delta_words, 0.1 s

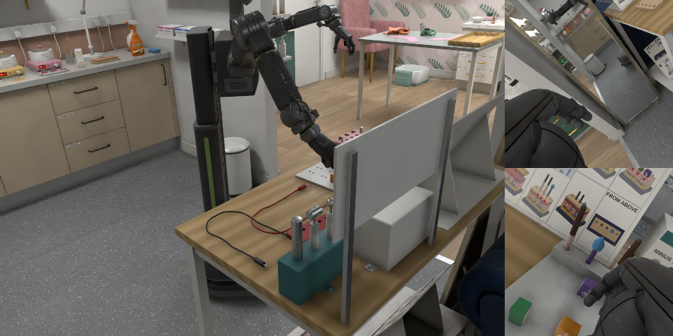R 211 570 1172, 19 96 19, 72 -1 -69, 22, tips 13 15 105, 13 63 106, 5 37 63, -8 34 56, -18 33 51. L 403 405 2060, 0 100 0, -70 0 72, 77, tips 13 5 105, 20 -84 106, 5 -84 106, -8 -34 55, -18 -33 50. Base. Camera 1495, -3 43 90, 100 6 0

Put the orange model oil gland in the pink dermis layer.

R right 2 down 17 tipaway 0 close 8t500504500i500494500m500500500r500500500l500500500 L right 0 tipaway 0 open 1t500501500m500500500r500500500l500500500 B500500500
